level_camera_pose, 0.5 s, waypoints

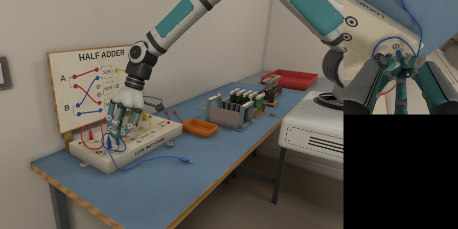R -161 340 736, -30 92 -23, -76 -38 -52, 6, tips 0 -8 146, 7 1 144, 7 11 149, -7 11 149, -7 1 144. Base. Camera 440, 0 35 94, 100 -1 0
R460585434470592477424462448006t500500500i500500500m500500500r500500500l500500500 B500500500

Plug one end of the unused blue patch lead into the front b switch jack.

R458587434470593477423462448000t500513492i486501491m496491495r504491495l515501490
